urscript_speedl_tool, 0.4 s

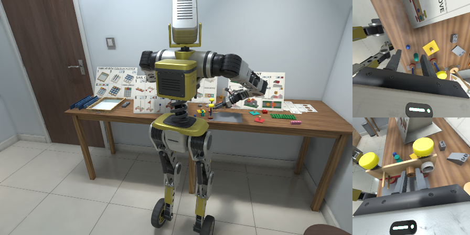R 277 586 1363, -85 50 17, 20 0 98, 23. L 107 503 1351, 0 100 0, 67 0 75, 51. Base. Camera 643, -1 44 90, 100 3 0

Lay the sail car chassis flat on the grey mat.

speedl(in_tool([0.073, 0.000, -0.048, 0.03, -0.05, 0.05]), a=5) # right
rq_move(255) # right
speedl(in_tool([0.000, 0.000, 0.000, 0.00, 0.00, 0.00]), a=5) # left
rq_move(137) # left
set_base([0.000, 0.000, 0.000])
